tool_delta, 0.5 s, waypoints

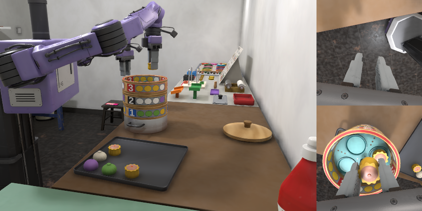R -22 134 1113, -1 100 -1, 28 0 -96, 36. L -177 212 1413, 0 100 0, -56 0 -83, 28. Base. Camera 1303, 0 27 96, 100 0 0

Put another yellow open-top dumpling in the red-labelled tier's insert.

R522467519501501499499 L500500500499500500500 B500500500
